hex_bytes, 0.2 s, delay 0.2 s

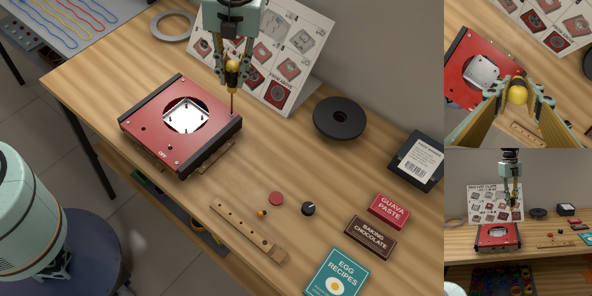R 25 731 691, 0 100 1, 97 0 -22, 30. Base. Camera 947, 0 84 55, 100 0 0

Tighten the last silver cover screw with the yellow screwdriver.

7FC80480180180BBDAE2E800800800
